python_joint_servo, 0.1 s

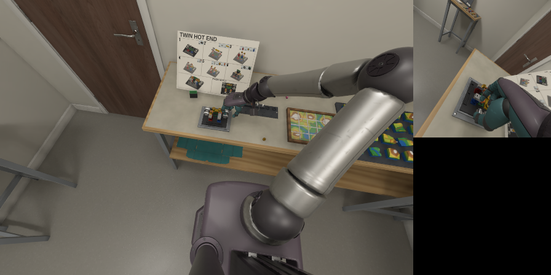R joints 31 49 41 104 18 31 -99, 499 122 117, 1 3 -100, 15 99 4, 16, tips 15 25 124, 15 68 125, 7 44 74, -10 40 66, -21 39 60. Torso joints 775. Base. Camera 6 162 791, 46 7 -88, 14 -99 0
arm.servo_j([0.543, 0.856, 0.716, 1.812, 0.309, 0.546, -1.729])
arm.gripper.move(0.016)
arm.move_thumb(0.015, 0.025, 0.124)
arm.move_index(0.015, 0.068, 0.125)
arm.move_middle(0.007, 0.044, 0.074)
arm.move_ring(-0.010, 0.040, 0.066)
arm.move_little(-0.021, 0.039, 0.060)
torso.move(0.775)
base.move(0.000, 0.000, 0.000)

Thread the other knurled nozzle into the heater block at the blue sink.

arm.servo_j([0.647, 0.883, 0.685, 1.781, 0.234, 0.722, -1.901])
arm.move_middle(0.006, 0.043, 0.073)
